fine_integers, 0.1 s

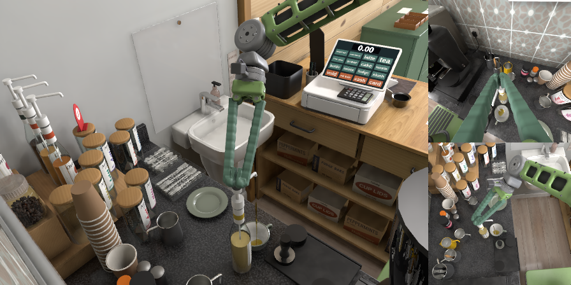R 542 547 332, -33 64 -69, 89 47 1, 0. Camera 173 934 844, 59 -53 -61, -72 -69 -9
54152,54700,33249,-12391,-20596,-5378,0

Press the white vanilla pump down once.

54152,54711,30860,-12485,-20655,-5228,0
